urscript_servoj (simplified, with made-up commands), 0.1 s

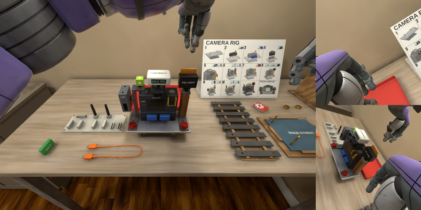R joints 154 83 -83 120 114 -85 4, 383 -272 322, 0 0 -100, 76 64 0, 22, tips 15 21 124, 15 72 125, 6 43 74, -10 40 66. L joints 138 1 -77 72 60 -94 72, 594 -100 327, 13 -2 -99, -99 -9 -13, 14, tips 15 -32 124, 24 -62 125, 6 -61 125, -10 -40 66. Torso joints 370. Base. Head 0 40. Camera 184 0 440, 77 0 -64, 0 -100 0
right: servoj([2.6880, 1.4486, -1.4403, 2.0901, 1.9842, -1.4871, 0.0678])
right: rq_move(197)
right: set_thumb([0.015, 0.021, 0.124])
right: set_index([0.015, 0.072, 0.125])
right: set_middle([0.006, 0.043, 0.074])
right: set_ring([-0.010, 0.040, 0.066])
left: servoj([2.4142, 0.0115, -1.3512, 1.2560, 1.0507, -1.6437, 1.2641])
left: rq_move(218)
left: set_thumb([0.015, -0.032, 0.124])
left: set_index([0.024, -0.062, 0.125])
left: set_middle([0.006, -0.061, 0.125])
left: set_ring([-0.010, -0.040, 0.066])
set_torso([0.370])
set_base([0.000, 0.000, 0.0000])
set_head([0.0001, 0.6969])

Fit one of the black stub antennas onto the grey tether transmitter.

right: servoj([2.6865, 1.4451, -1.4419, 2.0874, 1.9835, -1.4865, 0.0680])
right: set_index([0.016, 0.073, 0.125])
left: servoj([2.4126, 0.0114, -1.3515, 1.2516, 1.0512, -1.6417, 1.2607])
left: rq_move(217)
left: set_thumb([0.014, -0.032, 0.124])
left: set_ring([-0.010, -0.040, 0.065])
set_base([0.046, -0.001, -0.0017])
